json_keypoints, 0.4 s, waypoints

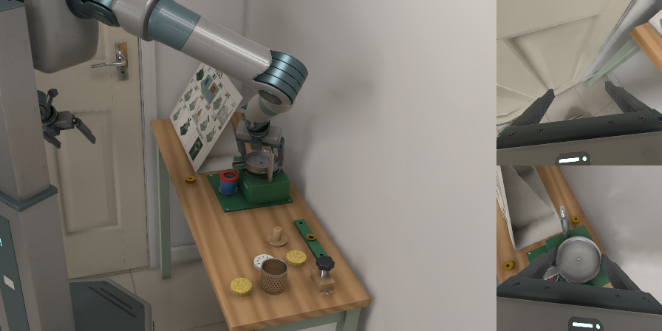R 495 -407 111, 47 19 -86, 36 -93 0, 109. L 317 284 -12, 58 6 -81, 47 -84 27, 128. Base. Camera -865 -1281 1059, 71 48 -52, 59 -81 5
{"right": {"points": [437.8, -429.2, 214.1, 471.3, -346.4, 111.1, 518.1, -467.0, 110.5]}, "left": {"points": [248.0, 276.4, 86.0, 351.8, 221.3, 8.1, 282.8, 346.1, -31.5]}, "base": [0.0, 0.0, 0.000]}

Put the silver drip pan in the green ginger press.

{"right": {"points": [437.5, -428.7, 201.7, 472.1, -348.7, 98.8, 516.6, -463.7, 98.2]}, "left": {"points": [247.9, 276.6, 85.9, 351.8, 221.5, 8.1, 282.9, 346.3, -31.5]}, "base": [0.0, 0.1, 0.000]}
